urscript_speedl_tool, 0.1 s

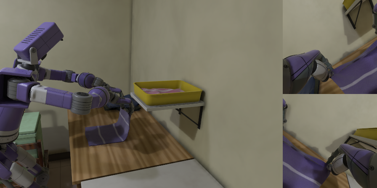R -60 535 1279, 32 94 12, 88 -34 33, 0, tips 17 48 121, 22 60 126, 2 54 124, -13 51 122. L -139 536 1488, 31 94 12, -88 33 -33, 0, tips 18 -46 122, 21 -59 127, 4 -51 123, -13 -49 122. Base. Camera 731, 1 30 95, 100 -4 0

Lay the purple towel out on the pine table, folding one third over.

speedl(in_tool([-0.015, 0.040, 0.097, -0.14, -0.05, -0.01]), a=5) # right
rq_move(255) # right
set_thumb([0.000, 0.000, 0.000]) # right
set_index([0.000, 0.000, 0.000]) # right
set_middle([0.000, 0.000, 0.000]) # right
set_ring([0.000, 0.000, 0.000]) # right
speedl(in_tool([0.000, -0.037, 0.102, 0.13, -0.04, 0.02]), a=5) # left
rq_move(255) # left
set_thumb([0.000, 0.000, 0.000]) # left
set_index([0.000, 0.000, 0.000]) # left
set_middle([0.000, 0.000, 0.000]) # left
set_ring([0.000, 0.000, 0.000]) # left
set_base([0.000, 0.000, 0.00])
